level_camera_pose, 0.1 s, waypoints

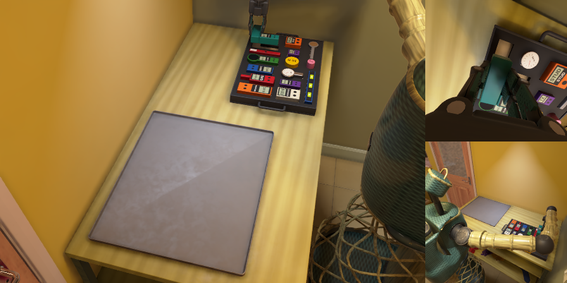R 196 989 1597, 0 100 0, 98 0 -20, 36. Base. Camera 1899, 0 73 68, 100 0 0
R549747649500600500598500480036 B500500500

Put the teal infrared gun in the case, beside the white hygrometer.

R551750655500600500598500479030
